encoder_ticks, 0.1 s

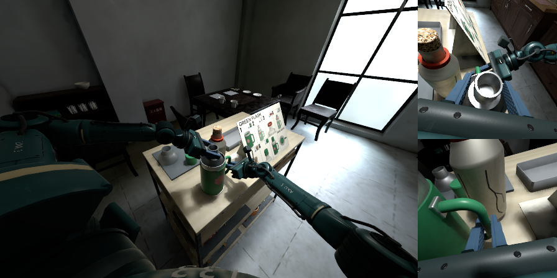R joints 62 -11 -85 38 -65 24 -58, 564 235 947, 26 83 -49, 95 -30 -1, 13. L joints 91 84 -106 121 86 -23 -6, 475 265 1086, 63 -52 -57, -64 -77 -2, 59. Torso joints 501. Base. Head 33 35. Camera 103 48 1446, 69 45 -58, 55 -84 0
2752,1922,1083,2480,1304,2326,1387,13,3085,3009,847,3428,3029,1790,1984,59,501,0,0,2048,2424,2448

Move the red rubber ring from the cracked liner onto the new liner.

2752,1922,1084,2480,1305,2328,1385,0,3086,3010,846,3430,3025,1789,1988,63,501,0,0,2048,2424,2448
